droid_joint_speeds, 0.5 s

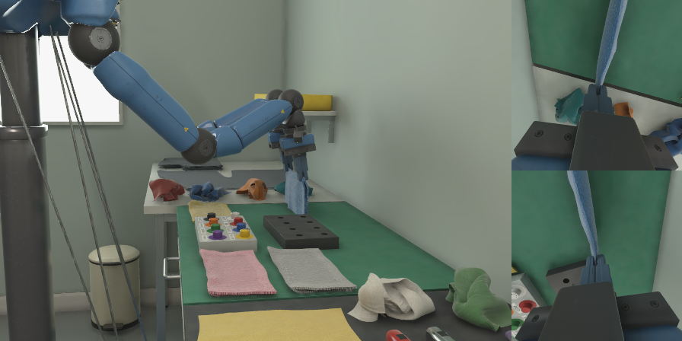R joints -17 40 78 -4 -108 -70, 656 -59 931, 18 -2 -98, 98 -8 18, 5. L joints -9 40 78 -1 -107 -86, 675 127 932, 19 -1 -98, -98 8 -19, 5. Torso joints 628. Base. Camera 116 -1472 1181, 27 95 -15, 96 -27 1

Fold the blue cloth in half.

[-0.10, -0.38, 0.50, -0.11, 0.11, 0.05, 1.00, -0.02, -0.42, 0.56, -0.03, 0.11, 0.02, 1.00, 0.000, 0.000, 0.000, 0.000]
